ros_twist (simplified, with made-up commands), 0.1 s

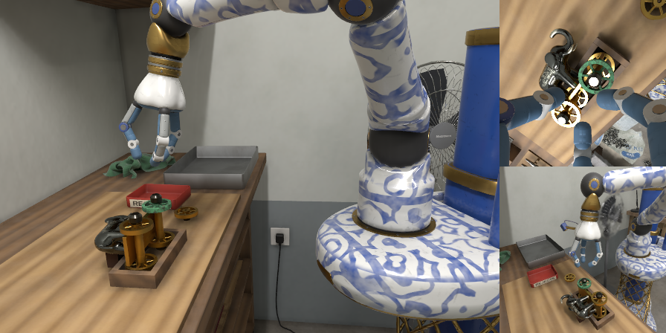R 519 -91 208, 23 -2 -97, -92 31 -23, 34, tips 0 -28 146, 20 12 145, -21 12 145. Base. Camera 512 614 378, -24 -93 -28, -97 26 -3

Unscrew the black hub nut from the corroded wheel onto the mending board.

twist: {linear: {x: -0.003, y: -0.017, z: -0.028}, angular: {x: 0.08, y: 0.07, z: -0.73}}
gripper: {position: 0.040}
thumb: {thumb_x: 0.000, thumb_y: 0.000, thumb_z: 0.000}
index: {index_x: 0.000, index_y: 0.000, index_z: 0.000}
middle: {middle_x: 0.000, middle_y: 0.000, middle_z: 0.000}
cmd_vel: {linear: {x: 0.000, y: 0.000}, angular: {z: 0.00}}
